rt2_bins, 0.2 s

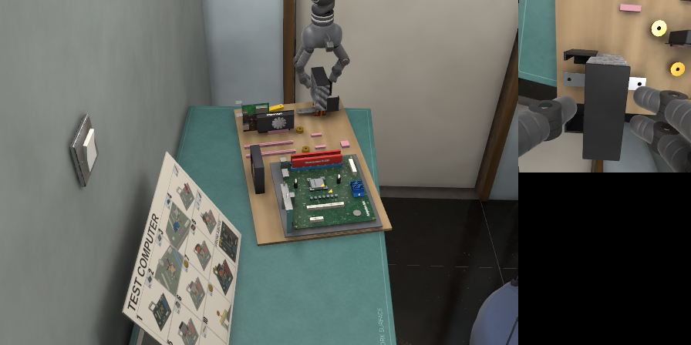R 817 -313 935, 0 0 -100, 97 22 0, 52, tips 0 -38 176, 15 36 178, -15 36 178. Base. Camera 830 1218 1939, 8 -74 -67, -100 -9 -3

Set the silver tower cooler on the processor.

0 128 128 128 128 128 128 183 128 131 128 128 124 128 128 123 128 128 128 128
